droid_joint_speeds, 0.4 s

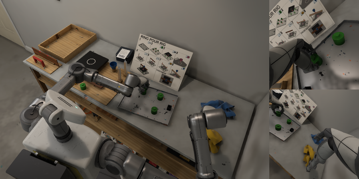R joints -12 78 56 127 90 -99 25, 396 -555 1124, 0 0 -100, 100 0 0, 104, tips 9 -10 133, 26 112 135, 7 113 135, -11 43 72. L joints 85 19 -84 92 46 -72 85, 667 -156 896, 3 -1 -100, -96 26 -3, 33, tips 15 -27 134, 26 -77 135, 7 -76 135, -11 -46 60. Torso joints 649. Base. Camera -206 -425 2002, 60 23 -77, 35 -94 0

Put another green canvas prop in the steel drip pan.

[0.00, 0.00, 0.00, 0.00, 0.00, 0.00, 0.00, 0.00, 0.000, 0.000, 0.000, 0.000, 0.000, 0.000, 0.000, 0.000, 0.000, 0.000, 0.000, 0.000, 0.00, 0.00, 0.00, 0.00, 0.00, 0.00, 0.00, 0.67, -0.010, 0.085, 0.030, 0.006, -0.048, 0.012, 0.001, -0.043, 0.015, 0.000, 0.000, 0.000, 0.000, 0.000, 0.000, 0.000]
